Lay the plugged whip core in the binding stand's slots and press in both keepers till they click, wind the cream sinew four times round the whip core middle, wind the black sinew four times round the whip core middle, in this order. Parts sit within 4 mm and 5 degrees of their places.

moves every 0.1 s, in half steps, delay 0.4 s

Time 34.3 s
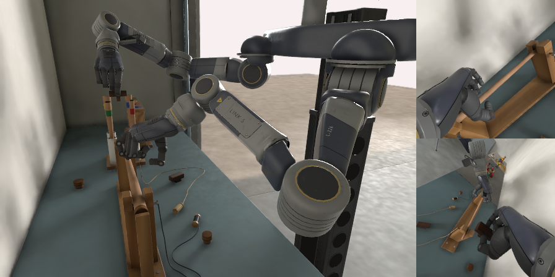C519 R434537455497600493535494407010t518529607i518563609m506545563r490543556l478542551e474520527 L460568403471596499595529509026t516481606i516424607m506457575r490460566l479461560e540556344

L517542583491534495500e468498530
L518546586490534494500
L518550586490534494500
L517552588490534494500
L518554586490534494500e465498546
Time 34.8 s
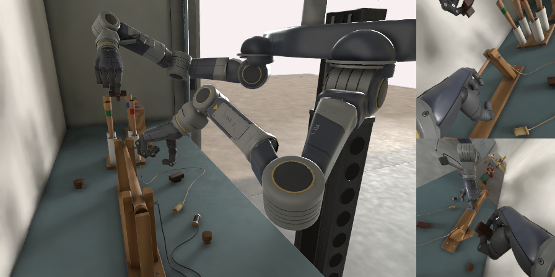C519 R434537455497600493535494407010t518529607i518563609m506545563r490543556l478542551e474520527 L465578425476597500594523475026t516481606i516424607m506457575r490460566l479461560e534556349

L519556584490534494500e465496549
L517554576491532495500e471500548
L515552563491528495500e477502545
L513542543493520496500e486504534
L510528525497514498500e493502519
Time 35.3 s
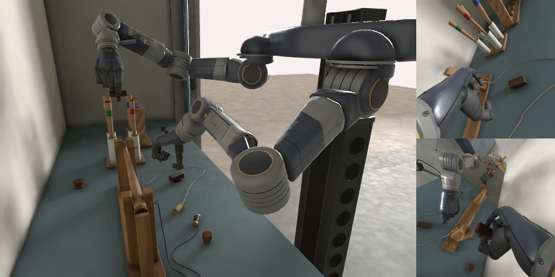C519 R434537455497600493535494407010t517529607i519563609m506545563r490543556l478542551e474520527 L469592449482598497581513444026t516481606i516424607m506457575r490460566l479461560e524556361

L505512510
L503502502
hold
hold
L505508496t500496500i500504500
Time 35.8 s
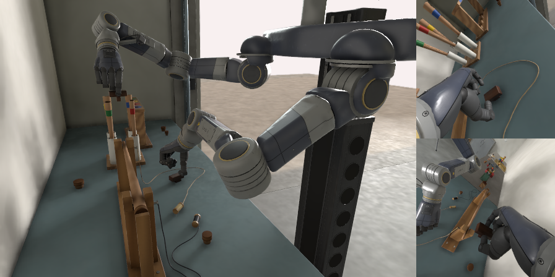C519 R433537455497600493535494407010t517529607i519563609m506545563r490543556l478542551e474520527 L473605464486599493567504426026t516481606i516424607m506457575r490460566l479461560e518556372

L509518494499498502500t501495500
L509522494i501505500
L505524496500498500500i500505500
hold
L503504499t500498500i500505501
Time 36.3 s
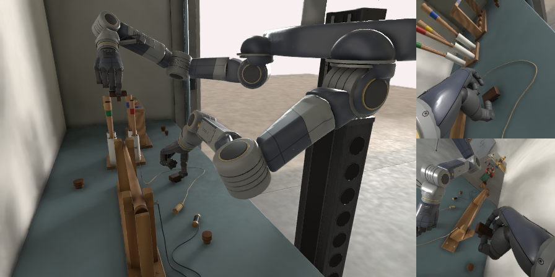C519 R434537455497600493535494407010t517529607i519563609m506545563r490543556l478542551e474520527 L473606464486599493566505425025t516481606i516425607m506457575r490460566l479461560e518557372

Lt500498500i500505500
Lt500497500i500505500
Lt501497500i501505500
Lt501497500i501505500
Lt500498499i501503499m500500499
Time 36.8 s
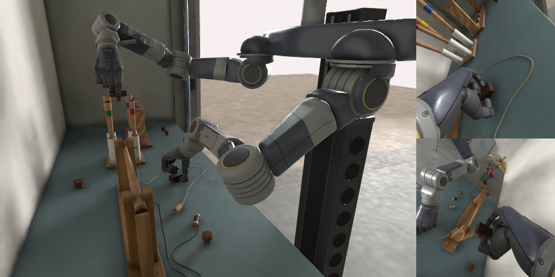C519 R433537455497600493535494407010t517529607i519563609m506545563r490543556l478542551e474520527 L474611464485599493567504426016t517476606i517432608m506457575r490460566l479461560e520560372

Lt500491496i501509495m500500497r500500497l500500498
L502498497t501484492i503515490
R505506496 L501492487t501482491i503517489m500500497r500500497l501500497
R508516491500502500500t503519489 L502484473502502501500t502480490i504520488m500500497r500500497l501499497
R508526486 L500474453501502503500m500500497
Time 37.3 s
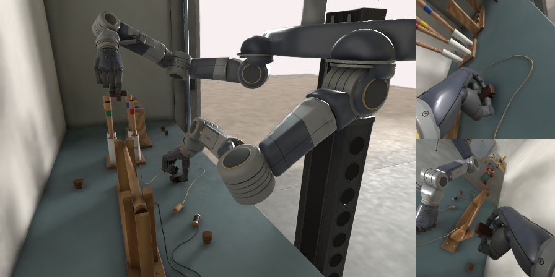C519 R434537455497600493535494407010t517529607i519563609m506545563r490543556l478542551e474520527 L474611464485599493567504426011t518473607i518437609m506457574r490460566l479461560e520560372

R509536482500504500500 L500462434501502503500m500500497r500500497l500500498e519476442
R512546477500504500500 L500454420501504503500m500500497r500500497l500500498e528466428
R513552475500504500500 L498448412501506503500e537464424
R513554475500504500500 L497446409500506504500m500500497r499499497l500499498e543462426
R512554477500504500500 L499444410500508504500e547456428
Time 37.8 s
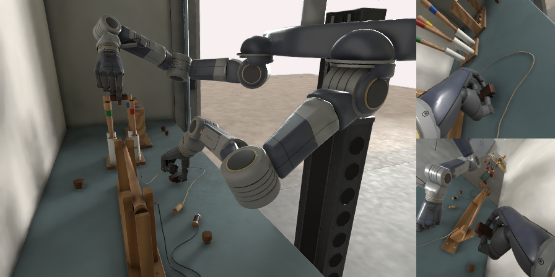C519 R434541453497600493534494406010t517529607i519563609m506545563r490543556l478542551e474522527 L474608458484599493567505426009t518471607i519437608m506456569r490460562l479460556e522559366

R509550482500504500500 L499444410501508503500m500500497l500499498
R506542487 L496444411502508504500
R504532493 L495444412500508504500m500499498r500499499l500499499
R504522498 L495442412500510504500
R504510500 L497442414501512503500
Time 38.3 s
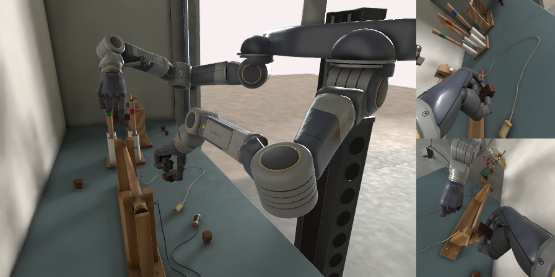C519 R437555447497600493530494405010t518529607i519563609m506545563r490543556l478542551e475531528 L473594434480598495562508422010t518471607i518437608m506456565r490459558l479460553e533549346

L495444412501512503500m500499500r500498499e548476471
L495444412500512500500
L493444411498512499500
L492446413497514498500
L490448412498516496500
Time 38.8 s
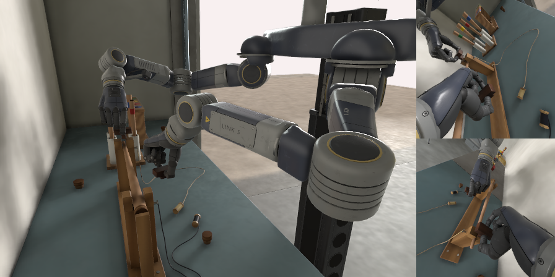C519 R437563445497600493529494405010t518529607i519563609m506545563r490543556l478542551e476536528 L471578410476597498555511417010t518471607i518437608m506455563r490458556l478458551e549540333

L490454409497516493500e494478499
L489464411495516492500e486470501
Re499492502 L488484427495512492500e481478505
R502498501500502500500 L492506448495508492500e480490506
L495522474e487506506
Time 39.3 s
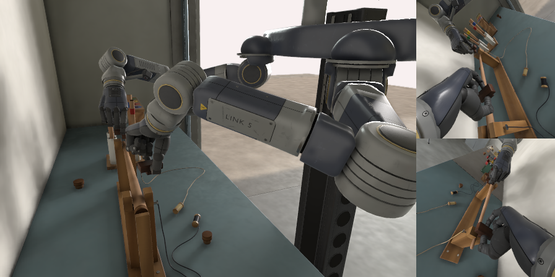C519 R437563445497600493529494405010t518529607i519563609m506545563r490543556l478542551e476536528 L468563386477597500544510411010t518471607i518437608m506455563r490457556l478458551e556536329

L500528493498502499500e496510502
L502518501e499508502
hold
hold
hold
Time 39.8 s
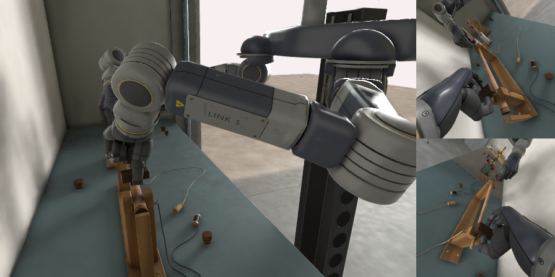C519 R437563445497600493529494404010t518529607i519563609m506545563r490543556l478542551e476535528 L466561368483599499535505407010t518471607i518437608m506455563r490457556l478458551e553532329

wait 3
L503500502
Lt500481490
hold
hold
L503500502493506500500
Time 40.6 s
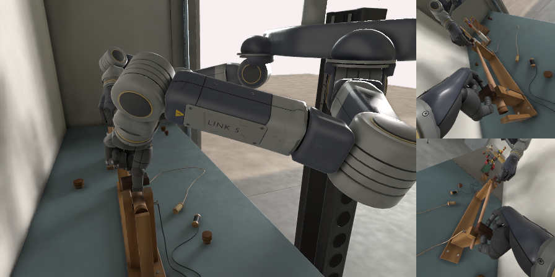C519 R437563445497600493529494404010t518529607i519563609m506545563r490543556l478542551e476535528 L466564368483599499535505406010t518471607i518437608m506455563r490457556l478458551e553533330

L503502502487510502500
L502500504490508501500
hold
hold
L503500499
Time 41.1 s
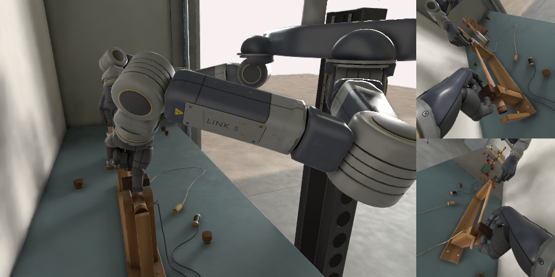C519 R437563445497600493529494404010t518529607i519563609m506545563r490543556l478542551e476535528 L466564368483598496532501405010t517471607i518437608m506455563r490457556l478458551e553533330

hold
hold
R502502501501494503500 L502500504503496502500
R500504500502490504500 L504504505506494501500
R500504500 L503506502
R502504501 L502506501502498501500
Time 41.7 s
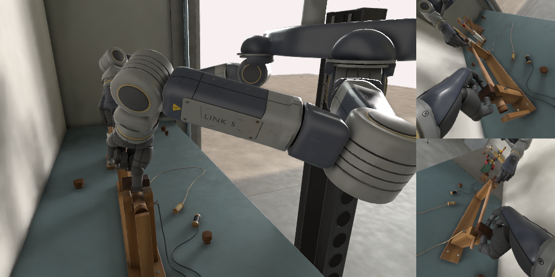C519 R437563445497600493529494404010t518529607i519563609m506545563r490543556l478542551e476535528 L466564368483598493530499405010t517471607i518437608m506455563r490457556l478458551e552532330

R502508501 L502506501
R502508501 L503506502
hold
L502502501
hold
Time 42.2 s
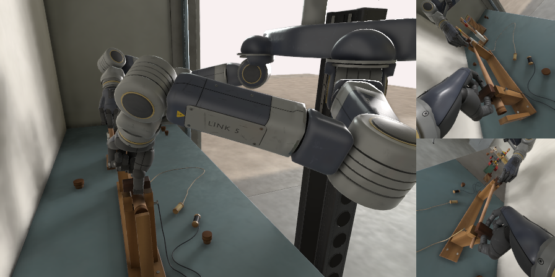C519 R437564445496600494533496406010t518529607i519563609m506545563r490543556l478542551e475535527 L466566369482598496533502405010t517471607i518437608m506455563r490457556l478458551e553534330

hold
hold
hold
R503506502t504524485i504476483 L503502499504500500500t502476486i506524484
R503516502i505475482 L503508499508500498500t502475485i506525482
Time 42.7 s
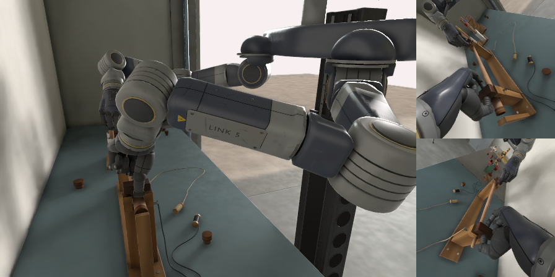C519 R437566445496600494533496406010t518529607i519563609m506545563r490543556l478542551e475536527 L466567369482598496533502406010t517471607i518437608m506455563r490457556l478458551e553535330

R502526501t504526484i505473482 L503516499t502474485i506526482
R502532501 L503528499
R502538501 L503538502
R502548501t503526485i506473482 L503546502499502497500e501518503
R502548501504500498500 L501546503e502512501
R501544498 L500540504e499512502
R501526498t503524489 L499524506
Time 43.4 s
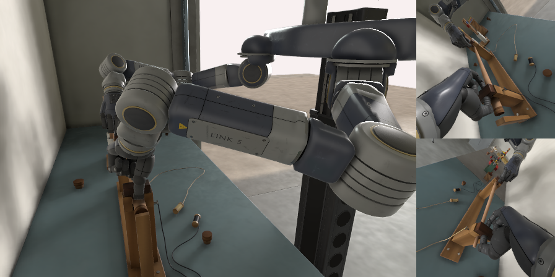C519 R437568445495600493533495406010t518529607i518563609m506545563r490543556l478542551e476538528 L466568369481598499533506406010t517471607i518436608m506455563r490457556l478458551e554537330

R501512498 L499512506
R501502498e499490502 L499502506
R501494498 L499492506
R500492500 L500492504
Rt503525486 Lt505474485
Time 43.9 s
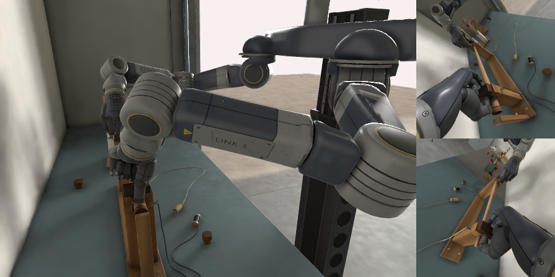C519 R437570445495600493533495406009t517530604i518564607m506545563r490543556l478542551e476539527 L467569368481598499534506406010t515471605i518435607m506455563r490457556l478458551e554537330

R502494501
hold
Rt502520490i504479487 Lt503479489i504521487
Rt500507497i501492496 Lt501492497i501508497
Rt500499500i500501500 Lt500501500i500499500
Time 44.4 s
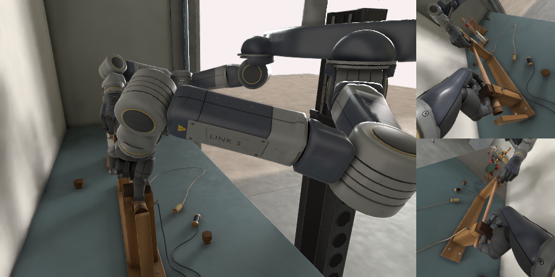C519 R437569445496600494533496406009t517530606i518563609m506545563r490543556l478542551e476538528 L466568369483599499533505406010t516471607i518437609m506455563r490457556l478458551e554537330

Rt500498500i500502500 Lt500502500i500498500
Rt500496500i500504500 Lt499504500i500496500
Rt499495501i499504500 Lt499504500i500496500
Rt498490499i498509498m500499505r500498504l501498503 Lt499503499
Rt498489499i499507498m500500506l501497505 Lt500500499i499497499m500501504r500501502l500501501
Rt498490499i500504499m500500506r500498507l501497505 Lt501498499i499499498m500501506r500502506l500501503
Rt500500499m500500506r500500504l500499505 Lm500500506r500501504l500501503
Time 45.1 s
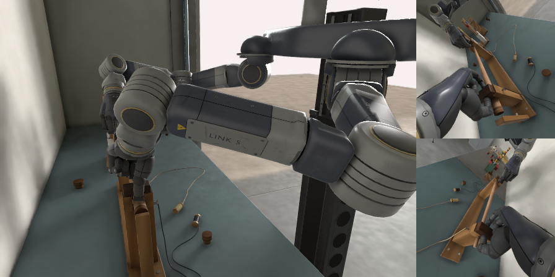C519 R437569445496600494533496406012t518528607i518566610m506545563r490543556l478542551e476538528 L466568369482598499533505406015t516474608i518434610m506455563r490457556l478458551e554536330

Rt501503500m500499505r500500502 L502500501m500500506r500502506l501501506
Rr500500502l500500503 Lm500501505r500501505
Rr500500502l501500502 L502496501t501500500r500502503l501501504
R502496501t500501500r500500502 L502490501r500500502
R502492501r500500502 L502482501
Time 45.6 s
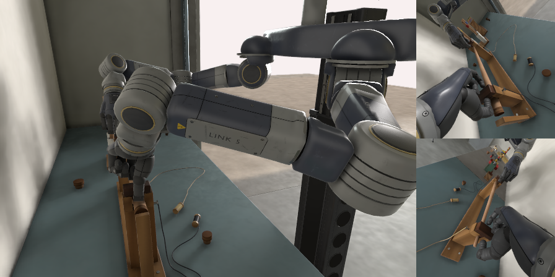C519 R437568445496600494532496406025t516519606i517573608m506544572r490541562l478539557e476537528 L466568369482598499532505406016t516475607i517431608m506455569r490458560l478460554e554536330

R502486501 L502468501
R502480501r500499501 L503458502
R502472501 L509466512502496501500
R503466502 L514480523502492501500m500500501e513490494
R505474510499502502500 L519486538502482504500e525492490
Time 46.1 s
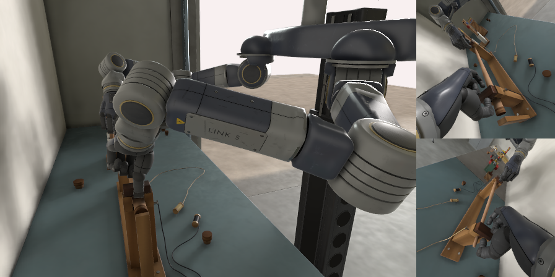C519 R437567445496600494533496406022t517521606i517573608m506543574r490541565l479539560e476537528 L466565369483598499532505406016t517475607i517431608m506457573r490460565l479461559e553535330

R507486523 L522490549506474506500r500500501
R510492537500504504500 L521502553506470506500
R510492548499506506500 L516514550504468505500
R511492558498510508500e531504552 L512526549507466504500
R513490567498512508500e541504560 L510536548508466502500l500500501
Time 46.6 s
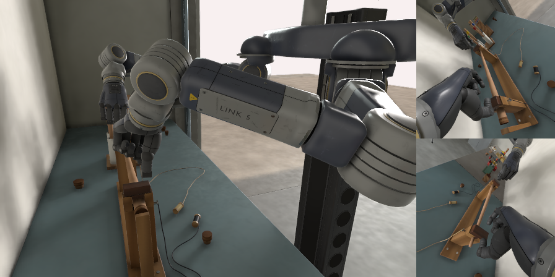C519 R437561447495600494532496405022t517521606i517573608m506543574r490540566l479539560e475534528 L469558375481598499542507409016t517475607i517431608m506457574r490460565l479461559e556532328

R515490570495516511500e548510563 L512544549507466500500
R514490572496520514500 L512552549505466499500
R511492566496520514500 L511562551507468497500
R508494556494522513500 L510570556508468498500
R505498545495524511500 L512576557507470497500
